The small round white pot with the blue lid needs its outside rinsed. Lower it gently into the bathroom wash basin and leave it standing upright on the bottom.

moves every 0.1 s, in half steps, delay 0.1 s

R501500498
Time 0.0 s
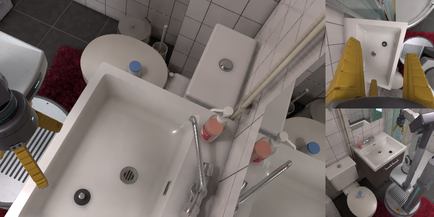C564 R462654291522595478402522498101e403600352

R512512503500496500500
R529530514500490500500
R549548528498482499500
R567556541496476498500
R576556555497472496500
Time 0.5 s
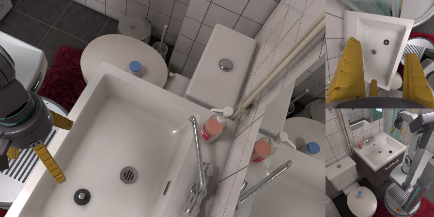C564 R471663296525595479403522486101e406600351

R580550564497470496500
R579544574497468496500
R578540583497466496500
R571536591497466496500
R567532595498466495500
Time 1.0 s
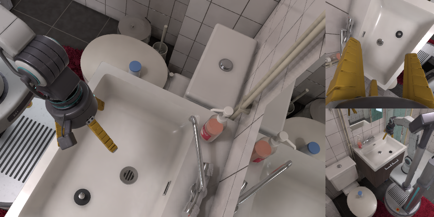C564 R490675315532594485412524459101e413601350

R563528600496466494500
R558526604496466494500
R552526608498466495500
R546526611499466493500
R540526613499466493500
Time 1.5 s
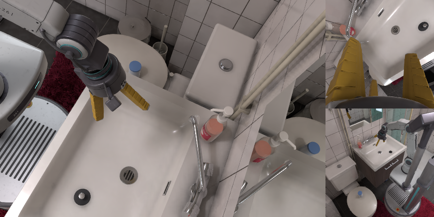C564 R504682340540592494430526434101e419602353

R532528616499466493500
R526530615499468493500
R519532616499468493500
R513534615499468493500
R508538615500468491500
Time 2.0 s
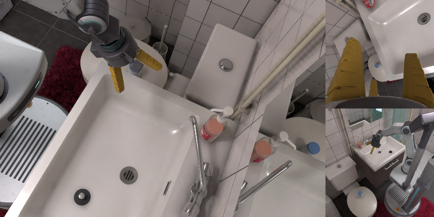C564 R511690369545589505454528416101e425604359

R503542613500470491500
R499546611502470492500
R495552606501472494500
R489558604501472494500
R487562600502474492500
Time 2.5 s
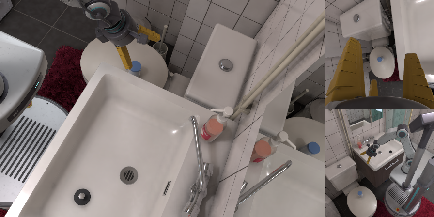C564 R511704396548586516479529407101e434608369

R484566597502474492500
R483572590502476492500
R481578584502478492500
R480584577504480493500
R480588573503480495500
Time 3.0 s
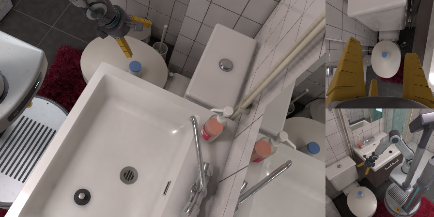C564 R507723418549583527501531405101e444618382

R481592566503482495500
R484596559504484493500
R485600553504486493500
R488602548503486495500
R491604542503488495500
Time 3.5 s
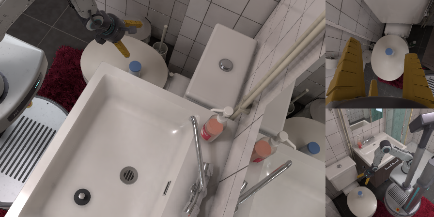C564 R503749433548580535516532406101e456638398

R493604537503490495500
R495606533503492495500
R498608528503492495500
R499610524502494496500
R502610519502494496500
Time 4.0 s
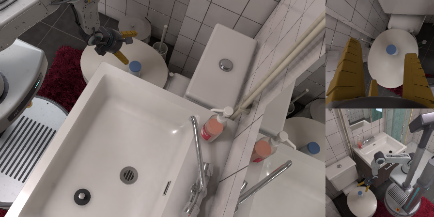C564 R502778442549578540524532408101e463666409

R504604515
R504596511501498498500
R505584507
R505570504
R504546502
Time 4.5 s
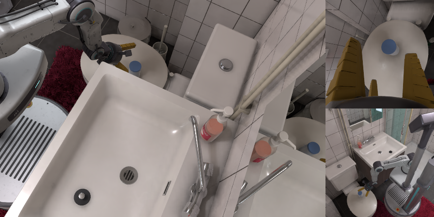C564 R503802445549577541527532409101e463690411

hold
R501502498
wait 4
R502498496
hold
hold
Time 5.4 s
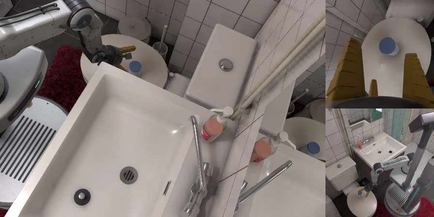C564 R503805445549577541527532409101e463693411

R504500497
R524512487501504498500
R546528478501508498500
R553550488500508500500
R548566506500506500460
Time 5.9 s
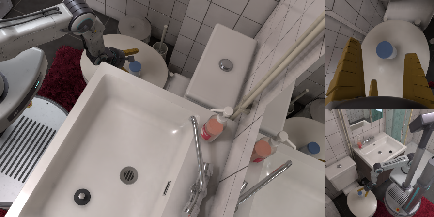C564 R510809443551576540523532408101e465700407

R540568513501502498460
R531560513501502498460
R522546513
R515532510
R506516505500500500460
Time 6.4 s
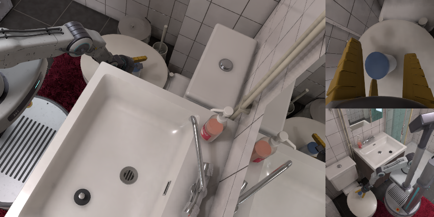C564 R519825447552576539522532408093e460722402

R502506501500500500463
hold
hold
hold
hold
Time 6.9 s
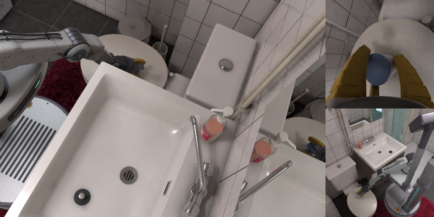C564 R519826447552576539522532408062e459723402

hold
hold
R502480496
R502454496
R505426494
